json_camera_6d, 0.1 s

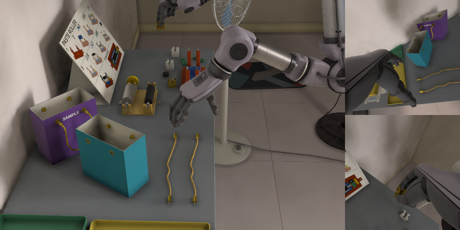R -53 -396 2115, -26 81 52, -15 -57 81, 14, tips 15 32 124, 22 61 125, 5 62 124, -12 43 56, -28 39 51. L 60 -1 1321, 3 82 57, 98 -14 15, 96, tips 15 12 123, 26 -105 124, 5 -106 125, -16 -106 122, -40 -102 103. Base. Camera 1041, -3 -82 -57
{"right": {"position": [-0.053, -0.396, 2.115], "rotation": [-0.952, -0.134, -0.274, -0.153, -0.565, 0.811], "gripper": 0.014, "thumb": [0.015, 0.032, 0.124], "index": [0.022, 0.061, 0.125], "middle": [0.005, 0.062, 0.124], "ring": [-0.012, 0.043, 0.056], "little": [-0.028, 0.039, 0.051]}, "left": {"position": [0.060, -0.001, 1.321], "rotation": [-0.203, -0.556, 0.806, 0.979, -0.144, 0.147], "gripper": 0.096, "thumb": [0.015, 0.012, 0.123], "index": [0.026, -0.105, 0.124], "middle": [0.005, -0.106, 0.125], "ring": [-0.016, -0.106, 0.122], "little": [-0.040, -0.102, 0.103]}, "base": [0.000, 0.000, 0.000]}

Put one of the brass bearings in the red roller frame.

{"right": {"position": [-0.054, -0.395, 2.113], "rotation": [-0.952, -0.136, -0.274, -0.153, -0.564, 0.811], "gripper": 0.001, "thumb": [0.017, 0.045, 0.120], "index": [0.021, 0.053, 0.123], "middle": [0.005, 0.058, 0.122], "ring": [-0.012, 0.043, 0.056], "little": [-0.027, 0.039, 0.051]}, "left": {"position": [0.059, -0.001, 1.318], "rotation": [-0.202, -0.555, 0.807, 0.979, -0.143, 0.147], "gripper": 0.096, "thumb": [0.015, 0.012, 0.123], "index": [0.026, -0.105, 0.124], "middle": [0.005, -0.106, 0.125], "ring": [-0.016, -0.106, 0.122], "little": [-0.040, -0.102, 0.103]}, "base": [0.018, 0.027, 0.000]}
